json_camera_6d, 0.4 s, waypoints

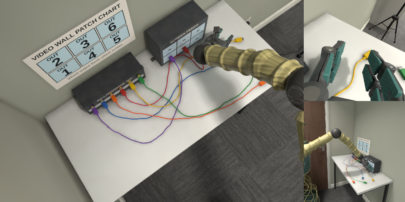R 333 -297 1229, 53 -46 71, 79 57 -22, 46. Base. Camera 1185, -8 -32 -94
{"arm": {"position": [0.333, -0.297, 1.229], "rotation": [0.303, -0.679, -0.668, 0.789, 0.572, -0.224], "gripper": 0.046}, "base": [0.000, 0.000, 0.000]}

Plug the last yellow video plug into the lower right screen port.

{"arm": {"position": [0.395, -0.318, 1.247], "rotation": [0.470, -0.504, -0.725, 0.420, 0.850, -0.318], "gripper": 0.046}, "base": [0.000, 0.000, 0.000]}
